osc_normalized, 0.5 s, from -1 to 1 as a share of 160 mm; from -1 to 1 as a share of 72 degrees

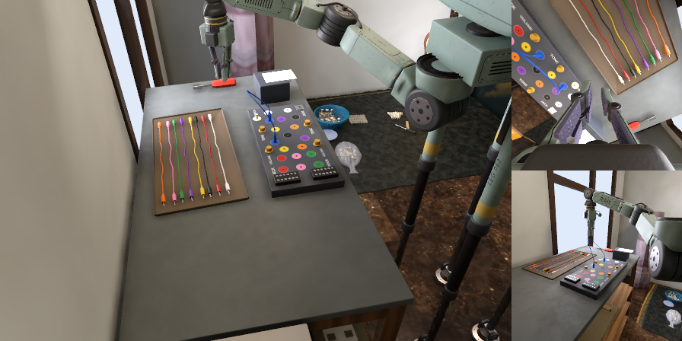R 722 -348 204, -1 1 -100, 84 -55 -1, 15. Base. Camera 782 781 728, -10 -77 -63, -98 17 -5

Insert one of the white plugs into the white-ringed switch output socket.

[0.284, -0.269, -0.712, 0.000, 0.001, 0.434, 0.75, 0.000, 0.000, 0.000]
